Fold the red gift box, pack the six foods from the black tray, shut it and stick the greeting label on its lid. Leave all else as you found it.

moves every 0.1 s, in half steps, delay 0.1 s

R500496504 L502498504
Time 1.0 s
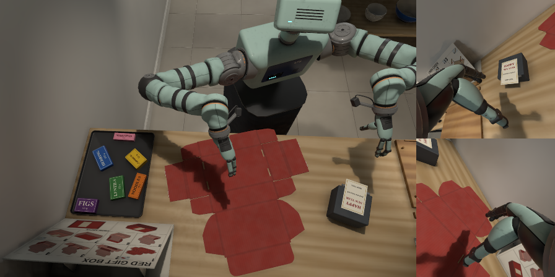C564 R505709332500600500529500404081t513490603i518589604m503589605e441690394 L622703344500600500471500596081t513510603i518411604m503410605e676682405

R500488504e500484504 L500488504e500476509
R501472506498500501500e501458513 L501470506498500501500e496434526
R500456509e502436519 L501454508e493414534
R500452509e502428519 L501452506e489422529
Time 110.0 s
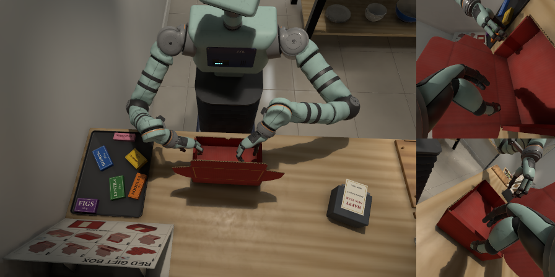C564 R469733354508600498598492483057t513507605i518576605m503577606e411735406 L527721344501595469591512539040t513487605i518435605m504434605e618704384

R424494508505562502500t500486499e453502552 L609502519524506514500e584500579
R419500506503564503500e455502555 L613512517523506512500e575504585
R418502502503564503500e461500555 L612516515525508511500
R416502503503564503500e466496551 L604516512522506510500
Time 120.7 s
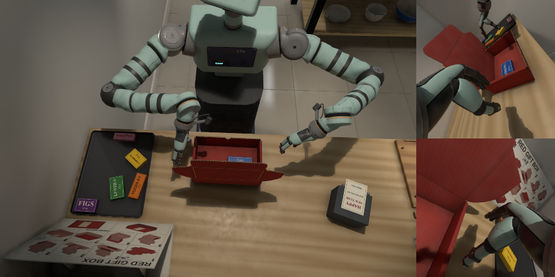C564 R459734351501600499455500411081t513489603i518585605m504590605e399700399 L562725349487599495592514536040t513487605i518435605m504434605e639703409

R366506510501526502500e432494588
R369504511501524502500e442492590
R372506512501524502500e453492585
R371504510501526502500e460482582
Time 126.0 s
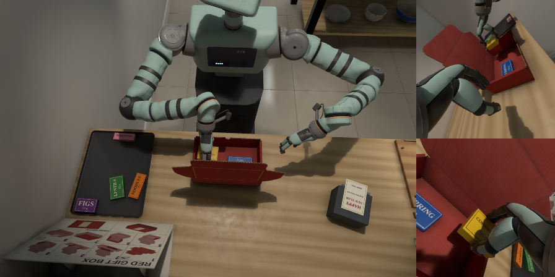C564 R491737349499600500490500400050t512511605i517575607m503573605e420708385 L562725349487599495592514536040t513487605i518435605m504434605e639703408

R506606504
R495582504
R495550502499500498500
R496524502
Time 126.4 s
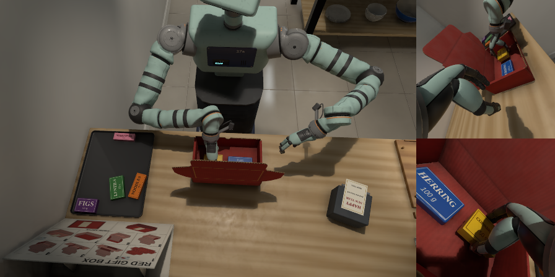C564 R493756349500600500493500400050t512511605i517575607m503573605e423724390 L562725349487599495592514536040t513487605i518435605m504434605e639703408

hold
hold
hold
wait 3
R496498502
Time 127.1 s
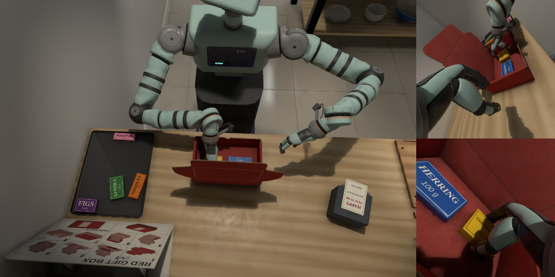C564 R493758349500600500493500400050t512511605i517575607m503573605e423726391 L562725349487599495592514536040t513487605i518435605m504434605e639703409

hold
R497496503
hold
hold
Rt499509499i500499500m501493499
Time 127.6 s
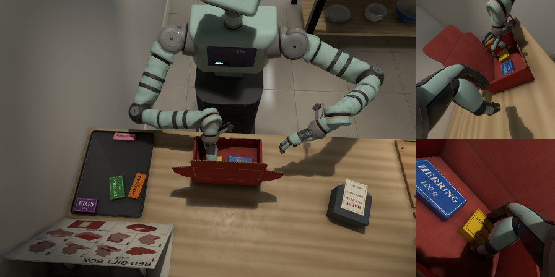C564 R493758349500600500493500400050t512511605i517575607m503573605e422726391 L562725349487599495592514536040t513487605i518435605m504434605e639703409

R499494503t500499500i500499500m500499500
R499492503i500501500m500501500
R498482501t500499500i500502500m500502500
R498436501t500499500i500503500m500502500
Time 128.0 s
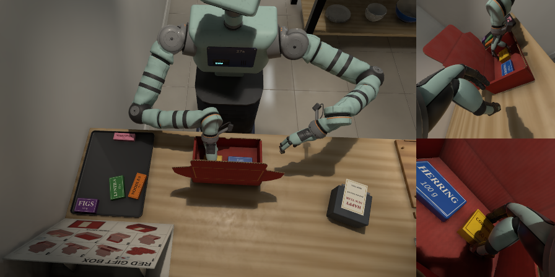C564 R493757349500600500493500400054t512508605i517575607m503574605e422726391 L562725349487599495592514536040t513487605i518435605m504434605e639703409

R495392502t500498500i500503500m500503500
R476384504t500489500i500506499m500507500
R452398506501500502500i500508498
R416436507502500504500i500508498e435458525
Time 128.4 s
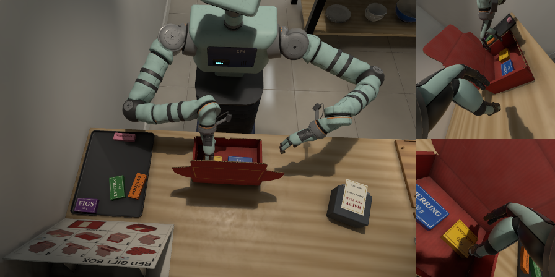C564 R488734349500600500493500400069t512500605i517582606m503580605e418709387 L562725349487599495592514536040t513487605i518435605m504434605e639703409

R383474509501500506500e414494558
R368494509501500506500i500501500e410506578
R368498509501500506500i500499500e416506586
R371500501501500508500i500497500e428506585
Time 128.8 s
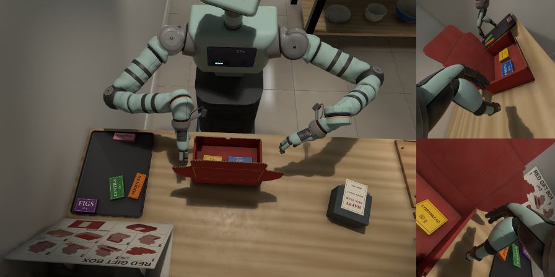C564 R461731351496600500493500400074t512497605i517586605m503582605e398709403 L562725349487599495592514536040t513487605i518435605m504434605e639703409

R374500489501502508500i500497500e444502580
R380502468501502508500i500497500e462506563
R386504451501500506500e480510539
R389506443501500506500e490512522
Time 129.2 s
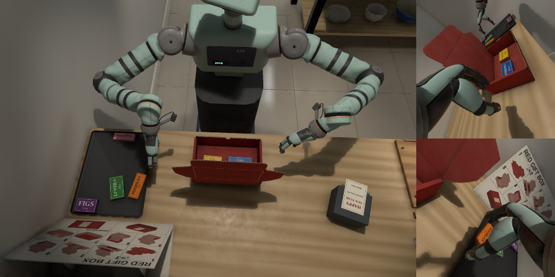C564 R434732344492600501493501400072t512497605i517582605m503582605e389710417 L562725350487599495592514536040t513487605i518435605m504434605e639703409

R389506438499502507500e498512510
R392506439499502507500e505512498
R392506439499500507500
R392506439497500508500
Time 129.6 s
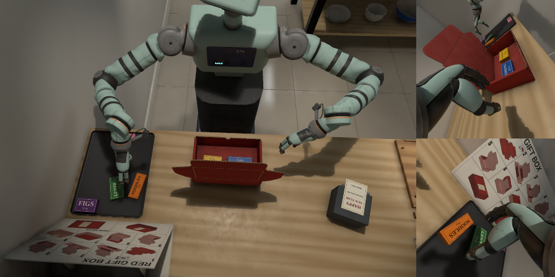C564 R412734331488599502493501400072t512497605i517581605m503582605e389712418 L562725349487599495592514536040t513487605i518435605m504434605e639703408

R391504437497500508500
R391506437500500509500
R393506438499502507500
R396504439497502508500
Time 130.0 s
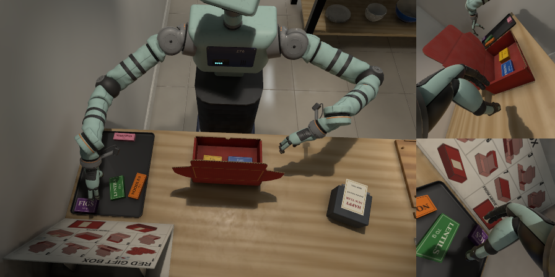C564 R384736316483599502493501400072t512497605i517582605m503582605e394710409 L562725349487599495592514536040t513487605i518435605m504434605e639703409

R401502441497500508500
R441502465499500507500
R486498489
R502494499
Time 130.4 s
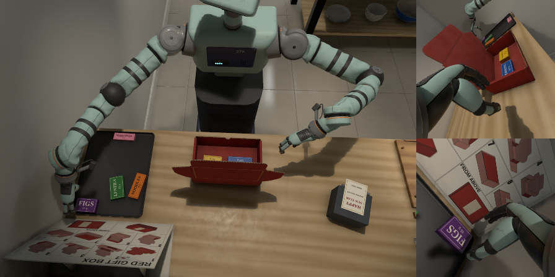C564 R369737307481598502493501400072t512497605i517581605m503582605e401705399 L562725349487599495592514536040t513487605i518435605m504434605e639703409

hold
hold
hold
R505496502
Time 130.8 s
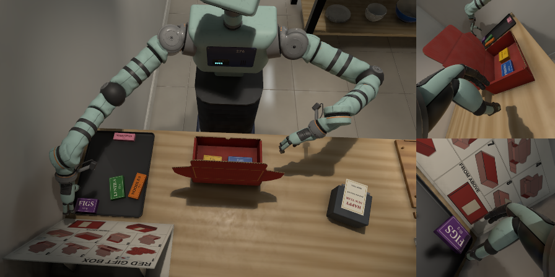C564 R370737307479598502492500400072t512497605i517581605m503582605e401705398 L562725350487599495592514536040t513487605i518435605m504434605e639703409

R507496501
hold
hold
R504530505500498500500
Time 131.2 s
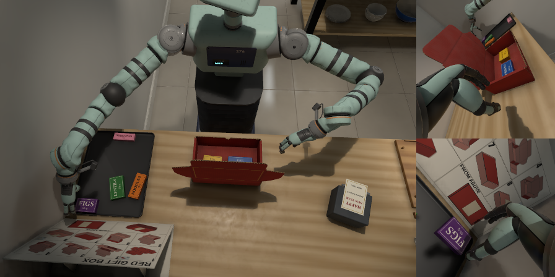C564 R370737307479598502492500400072t512497605i517581605m503582605e401705398 L562725349487599495592514536040t513487605i518435605m504434605e639703409

R505564506500496500500
R505568506
R502556505
R502546504
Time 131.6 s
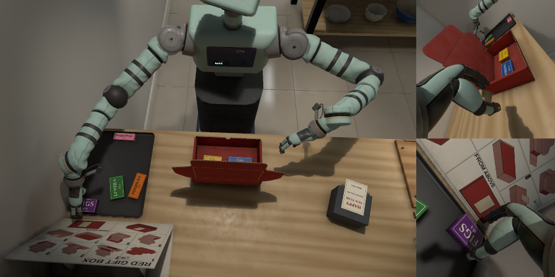C564 R371751307479598501494500400072t512497605i517581605m503582605e402711400 L562725349487599495592514536040t513487605i518435605m504434605e639703409

R502540504
R502520504
R502504504
hold
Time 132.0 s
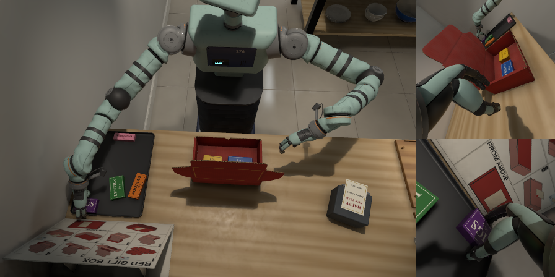C564 R371757307479598501494500400072t512497605i517581605m503582605e403714400 L562725349487599495592514536040t513487605i518435605m504434605e639703409

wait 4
R500494504
hold
hold
hold
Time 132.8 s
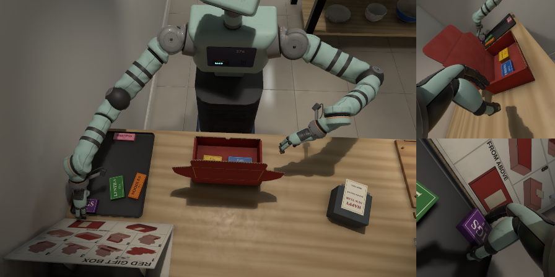C564 R371757308479598501494500400072t512497605i517581605m503582605e403714400 L562725349487599495592514536040t513487605i518435605m504434605e639703409

R502496519t500504500i500496500m500495500
R505498531
R503500525i501500500m500495500
R500504515t500503500i501501500m500502500
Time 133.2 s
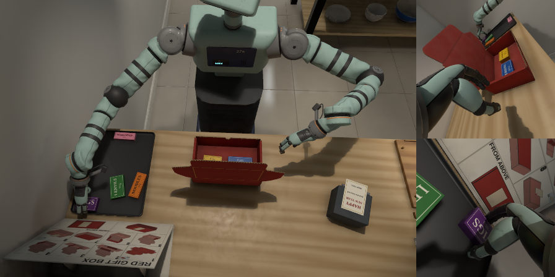C564 R371757311479598501494500400066t512501605i517580605m503578605e400716404 L562725349487599495592514536040t513487605i518435605m504434605e639703409

Rt500504500
hold
Rt500503500
Rt500503500
Rt500503500
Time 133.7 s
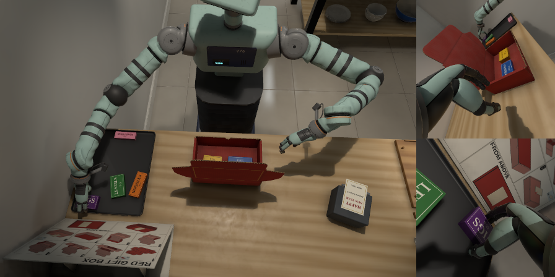C564 R371757312479598501494500400064t512505605i518583605m503580605e399717406 L562725349487599495592514536040t513487605i518435605m504434605e639703408

Rt500503500
Rt500503500
Rt500503500
Rt500503500
Rt500503500
Rt500503500
Rt500503500
Rt500503500
hold
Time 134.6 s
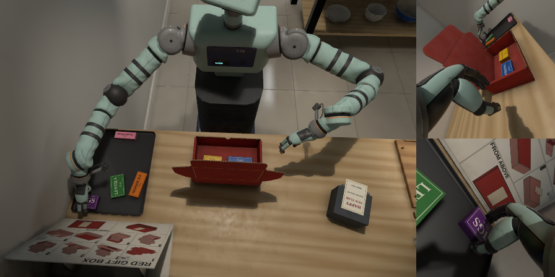C564 R371757312479598501494499400057t513512605i518583605m503580605e399717406 L562725350487599495592514536040t513487605i518435605m504434605e639703408

Rt500502500
Rt500502500
hold
Rt500502500
Rt500502500
Rt500502500
Rt500489500i500492501m500495500
Rt500482500i500496501m500501500
R501500502t500478499i500502501m500507500
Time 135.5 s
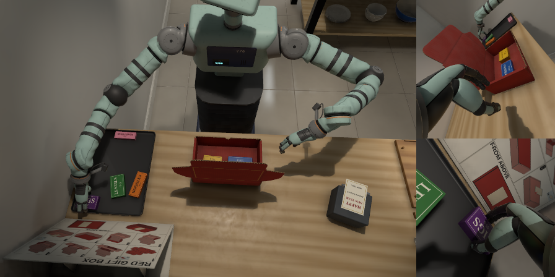C564 R371757312479598501494499400061t513507605i517582605m503578605e399717406 L562725349487599495592514536040t513487605i518435605m504434605e639703408

R500498504i500504501
R499496503i501504500
R500496500i501503499m500504499
R503492501
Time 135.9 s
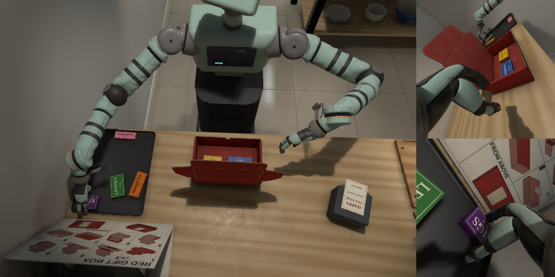C564 R371756312479598501494500400081t513492604i518585606m503586605e399716406 L562725350487599495592514536040t513487605i518435605m504434605e639703408

R501462502
R501426502
R502408504m500499500
R502406504i500499500
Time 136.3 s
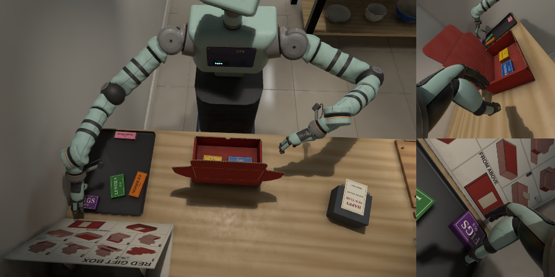C564 R371744312479598501494500400081t513492604i518587605m503587605e397711405 L562725349487599495592514536040t513487605i518435605m504434605e639703409

R502438504
R501476502 L501498502
hold
hold
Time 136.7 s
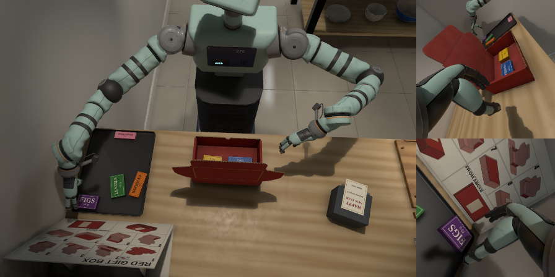C564 R371736312479598501494500400081t513492604i518586605m503586605e397708404 L562725350487599495592514536040t513487605i518435605m504434605e639703409

hold
R502496504
R502506504499500498500t500506501i500494501m500494501
R502532499498504495500t500507501i500493501
R502552495499508492500t500506500m500494500
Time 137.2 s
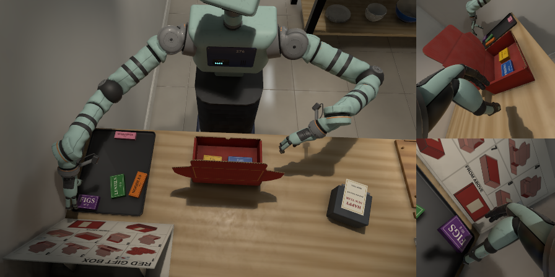C564 R371737312480598501494500400079t513493604i518585605m503585605e397708404 L562725350487599495592514536040t513487605i518435605m504434605e639703409

R500558496500508491500t500503500i500496500m500495500
R501552497499504494500t500503500i500497500
R500538500498502496500i499500500m500499500
R502530504t500508501i500497501m500498500
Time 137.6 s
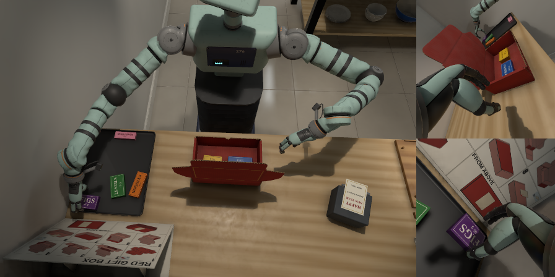C564 R371750310486599502489500401065t513500605i518577606m503578605e400713403 L562725349487599495592514536040t513487605i518435605m504434605e639703409

R502526504t500502500i500499500m500499500
R502522505t500504500i500497500m500498500
R502510510t500510500i500493500m500496500
R502500514t500498499i500501499m501500500
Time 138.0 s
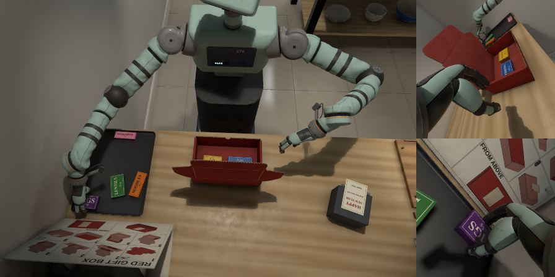C564 R372756311487599501489500401059t513505605i518576606m503576605e400716404 L562725350487599495592514536040t513487605i518435605m504434605e639703409

R503500516m500501500
R501498513m500502500
R501500508
R502500505
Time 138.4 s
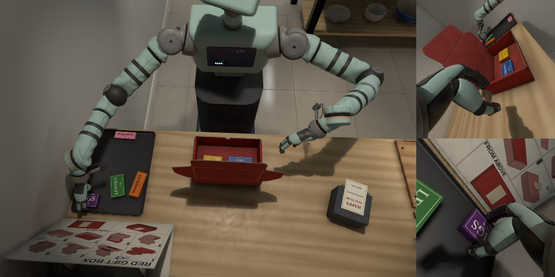C564 R372757313487599501489500401061t513503604i518576605m503576605e398717406 L562725350487599495592514536040t513487605i518435605m504434605e639703409

hold
hold
Rt500503500i500497500m500498500
Rt500507500i500494500m500495500
Ri500494500
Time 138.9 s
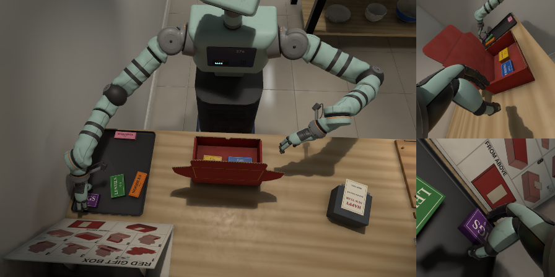C564 R372757313487599501489500401060t513504604i518576605m503576605e398717407 L562725349487599495592514536040t513487605i518435605m504434605e639703409

Rt500506500i500494500m500495500
Rt500505500i500494500m500495500
Rt499500500i500499500m500495500
Rt500503500i500498500m500499500
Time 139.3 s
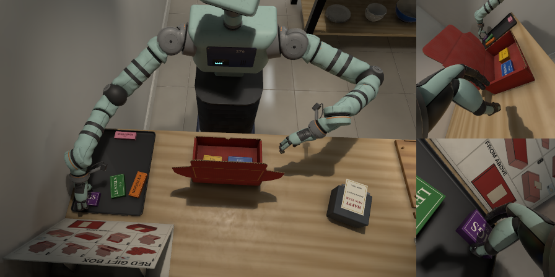C564 R372757313487599501489500401050t513508604i518570605m503570606e398717407 L562725349487599495592514536040t513487605i518435605m504434605e639703409

Rt500511499i500494500m500498499
Rt501519498i500489499m500496499
Rt501521497i499487499m500494499
Rt502521497i499486499m500493499
hold
Ri500486498
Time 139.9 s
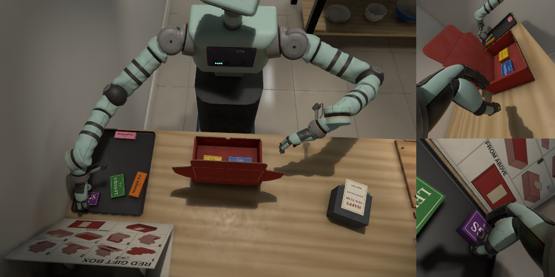C564 R372757314487599501489500401047t513510604i517569605m503570605e398717407 L562725349487599495592514536040t513487605i518435605m504434605e639703409

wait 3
R501444502
R504392505
R518378511
R538390522e479462512
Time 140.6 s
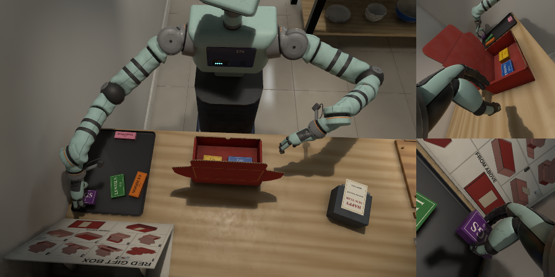C564 R372746314487599501489500401047t513510604i518569605m503570605e396713407 L562725349487599495592514536040t513487605i518435605m504434605e639703409

R572430538
R600472552
R609490558502498499500
R612496559
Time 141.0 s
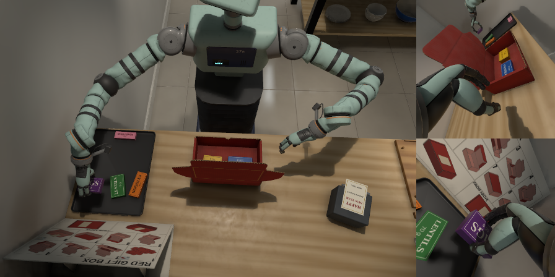C564 R387731321486599501489499401047t513510604i518569605m503570605e390710414 L562725350487599495592514536040t513487605i518435605m504434605e639703409

R614498558
R614498558501498497500
R614496558
R614496558502498499500
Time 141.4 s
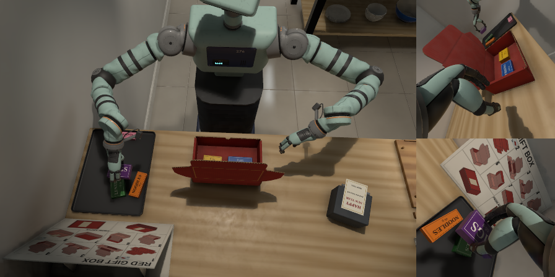C564 R411731334485599500490499401047t513510604i518569605m503570605e387710420 L562725350487599495592514536040t513487605i518435605m504434605e639703409

R614496558
R614498558
R616498549e532498444
R620496538501498497500e545498429
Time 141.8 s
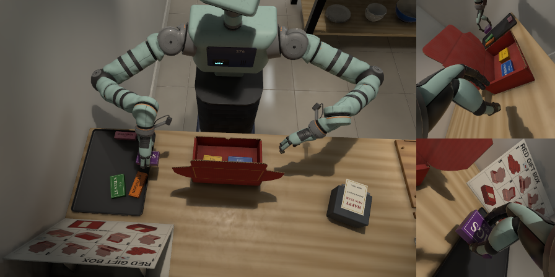C564 R436731346485599500491499400047t513510604i518569605m503570605e389707415 L562725350487599495592514536040t513487605i518435605m504434605e639703408

R624494521e564492414
R625494505502498499500e580488405
R626496498e591482409
R625498496e597480419
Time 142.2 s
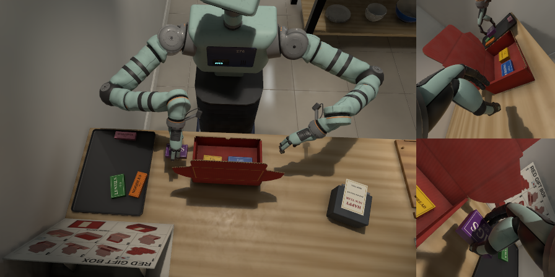C564 R463731351485599501491500400047t513510604i518569605m503570605e403706397 L562725350487599495592514536040t513487605i518435605m504434605e639703408

R619506497499498498500e599492433
R607526498e592516452
R566564501e561556484
R525594502
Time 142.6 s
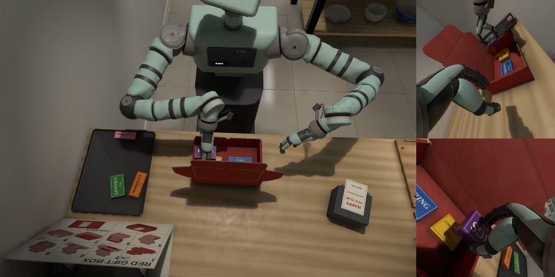C564 R491736349485599501492500400047t513510604i518569605m503570605e427707382 L562725349487599495592514536040t513487605i518435605m504434605e639703408

R503582503
R497550503
R497522503
R497506503
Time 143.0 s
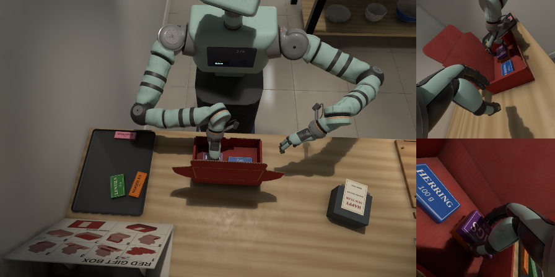C564 R493751349486599501492500400047t513510604i518569605m503570605e428717384 L562725349487599495592514536040t513487605i518435605m504434605e639703409

hold
hold
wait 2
R496498502
R495498502
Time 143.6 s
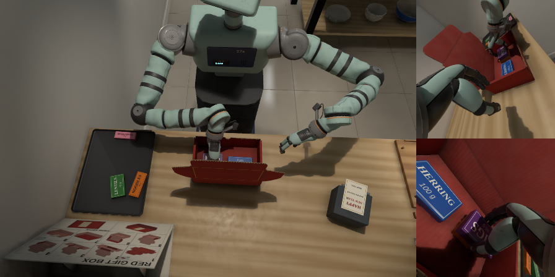C564 R493752349486599501492500400047t513510604i518569605m503570605e427718385 L562725349487599495592514536040t513487605i518435605m504434605e639703409

hold
hold
hold
R498496501t500512499i499493500m500497500
R498494501t500501500i500499500m500499500
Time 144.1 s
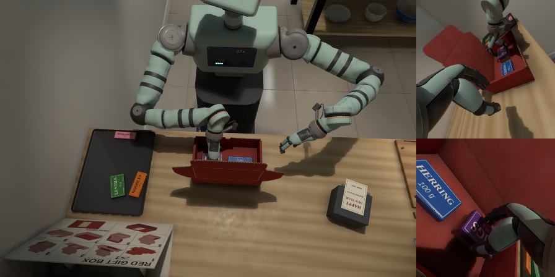C564 R492752349486599501492500400047t513510604i518569605m503570605e427718385 L562725349487599495592514536040t513487605i518435605m504434605e639703409

R499492503t500499500i500501500m500501500
R499482503t500498500i500501500m500502500
R497442503t500499500i500502500m500502500
R491404504500502500500t500498500i500503500m500503500
